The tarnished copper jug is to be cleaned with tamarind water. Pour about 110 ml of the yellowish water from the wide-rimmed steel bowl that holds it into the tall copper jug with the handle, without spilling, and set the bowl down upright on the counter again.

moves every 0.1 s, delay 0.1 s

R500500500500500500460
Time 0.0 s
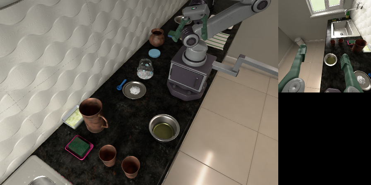C549 R544597395469547417424541551100

R498500498500499501460
R496500496500496502460
R492500493501493503474
R488500489501491505500
R485502485501488507500
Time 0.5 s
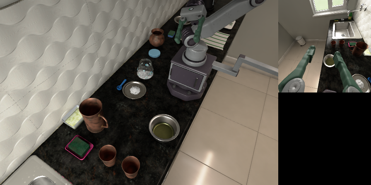C549 R540597392475546415418537544055

R481504483501486509500
R479507482500486510500
R479510482500486510500
R480514482501485510500
R481517482500485511500
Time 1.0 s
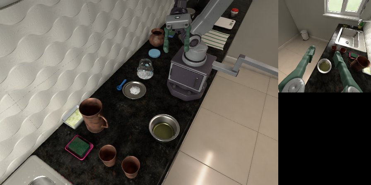C549 R529602382492545411404521519055

R483522484500485511500
R485526485500485511500
R487531487500485511500
R489535488501486511500
R492540490501486511500
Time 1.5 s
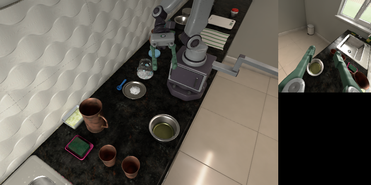C549 R522618374509545411400501490055

R496544492501485510500
R499547494501485510500
R502549496501486510500
R506551499501486510500
R509552501501486510500
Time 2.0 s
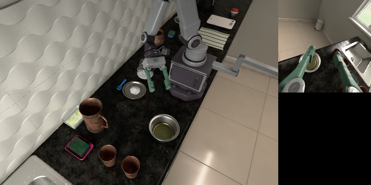C549 R522644371525549416409483463055

R512552503501486509500
R514551505501486509500
R516550507501486509500
R518549508501486508500
R517544508501487507500
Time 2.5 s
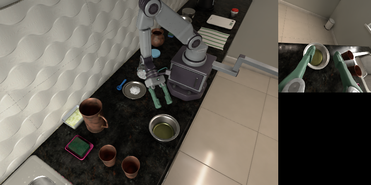C549 R530672374538554425425470440055

R516537507501489506500
R513527506501492504500
R509518505500495503500
R505510503500497502500
hold
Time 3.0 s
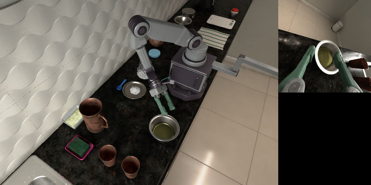C549 R537686377544557431437465431055

hold
R500501500
R502505499
R503509497
R504515495
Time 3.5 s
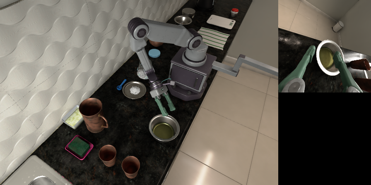C549 R537688376544557431437465431055

R505520493
R506521493
R505520493
R503515495
R502509497
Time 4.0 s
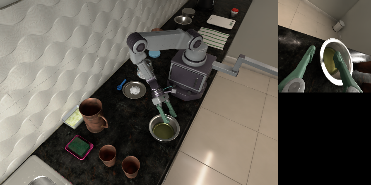C549 R540698373545557431437466431055

R501505498
hold
hold
R500500500
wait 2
R500502500501499500460
R501503500501499500460
